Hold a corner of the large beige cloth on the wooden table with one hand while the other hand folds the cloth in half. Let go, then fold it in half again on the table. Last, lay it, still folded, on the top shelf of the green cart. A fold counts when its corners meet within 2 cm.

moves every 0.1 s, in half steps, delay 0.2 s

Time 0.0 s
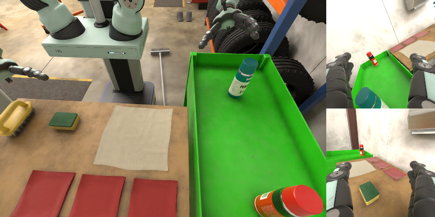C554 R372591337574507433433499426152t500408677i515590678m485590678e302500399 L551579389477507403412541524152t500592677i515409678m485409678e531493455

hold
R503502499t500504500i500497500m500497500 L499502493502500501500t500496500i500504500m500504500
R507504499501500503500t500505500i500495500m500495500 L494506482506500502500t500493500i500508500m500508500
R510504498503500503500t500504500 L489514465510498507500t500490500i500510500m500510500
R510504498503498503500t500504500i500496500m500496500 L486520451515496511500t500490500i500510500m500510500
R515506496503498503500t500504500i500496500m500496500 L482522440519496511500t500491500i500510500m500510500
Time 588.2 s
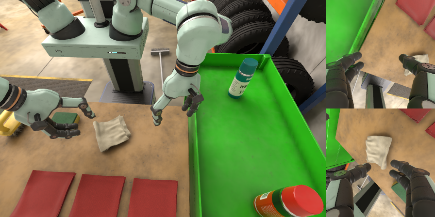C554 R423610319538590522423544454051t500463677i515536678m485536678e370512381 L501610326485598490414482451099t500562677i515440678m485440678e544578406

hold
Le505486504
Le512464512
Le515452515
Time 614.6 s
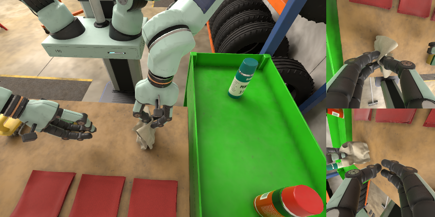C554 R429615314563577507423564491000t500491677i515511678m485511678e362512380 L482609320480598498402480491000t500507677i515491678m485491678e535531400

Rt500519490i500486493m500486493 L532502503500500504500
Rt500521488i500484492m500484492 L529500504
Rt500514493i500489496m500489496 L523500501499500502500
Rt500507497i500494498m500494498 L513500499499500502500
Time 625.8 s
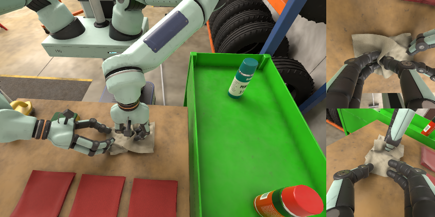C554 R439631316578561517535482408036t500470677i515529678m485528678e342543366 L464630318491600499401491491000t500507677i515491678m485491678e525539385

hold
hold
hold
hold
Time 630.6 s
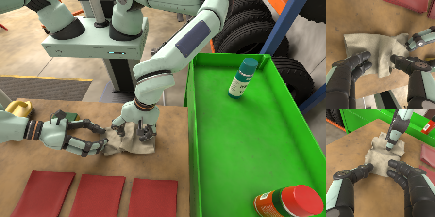C554 R433631315578561517535481408036t500470677i515529678m485528678e338542367 L464629318466594497406466491051t500537677i515464678m485464678e536551393

R490502498 L509502499
R490502498 L509502499
R491502501 L508502501
R489502500 L508502501i500499500
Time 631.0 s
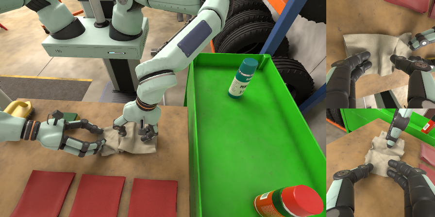C554 R431631315578561517535481408036t500470677i515529678m485528678e337542367 L465629318466594497406466491051t500537677i515464678m485464678e536551394

R489502500 L508502501
R492502499 L508502501
R496502500 L504502500
Li500500501
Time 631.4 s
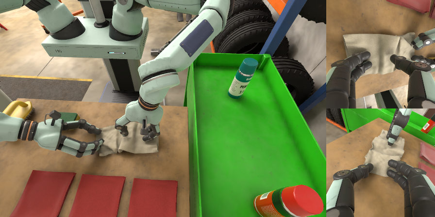C554 R429631315578561517535481408036t500470677i515529678m485528678e335542367 L467629318466594497406466491051t500537677i515464678m485464678e537551395

Lm500499500
hold
R498502499 L500502500
R496502500t500500501 Li500499500
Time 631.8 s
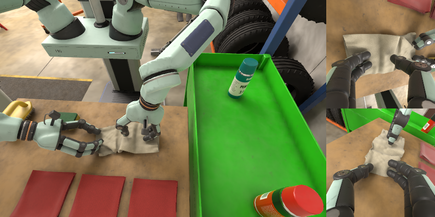C554 R429631315578561517535481408036t500470677i515529678m485528678e335542367 L467629318466594497406466491050t500537677i515464678m485464678e537551395

R492502499
R487502499
R486500498t500499500
R485496500 Li500499500
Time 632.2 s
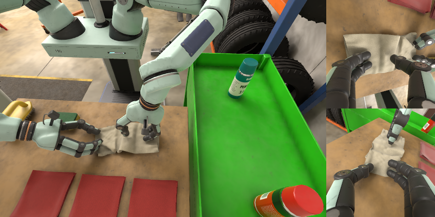C554 R428631315578561517535482408036t500470677i515529678m485528678e335542367 L467629318466594497406466491050t500537677i515465678m485465678e537551395

R487490501
R489476500500502500500
R491468501503504503500
R491468505506510507500t500501500 Li500499500
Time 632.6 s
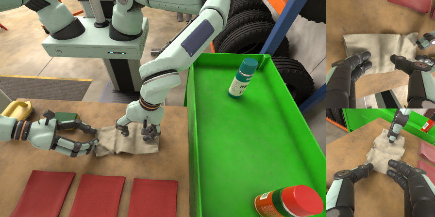C554 R425630315578561517535482408036t500469677i515529678m485528678e333541368 L467629318466594497406466491050t500537677i515465678m485465678e537551395

R492474509511516509500
R486478512514522513500
R486480513517524516500
R486480513517524516500
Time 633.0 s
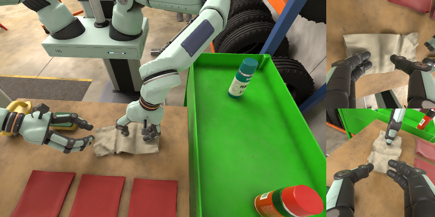C554 R423624316576564513527488404036t500470677i515529678m485528678e331532370 L467629318466594497406466491050t500537677i515465678m485465678e537551395

R487482514517524516500
R486482513517526516500
R486482513519526517500
R486482513518524519500
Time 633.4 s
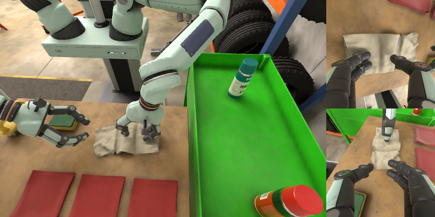C554 R419620318570571508509503400035t500470677i515529678m485528678e333520375 L467629318466594497406466491050t500537677i515465678m485465678e537551395

R488482512516524518500
R488482512517526516500
R487482514517524516500
R486484512517524516500
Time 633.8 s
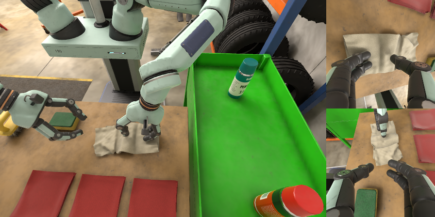C554 R416616321562578505489515402035t500470677i515529678m485528678e339510380 L467629318466594497406466491050t500537677i515465678m485465678e537551395

R489486511515520515500
R492490508511514511500
R496494505506508507500
R497498503503504503500
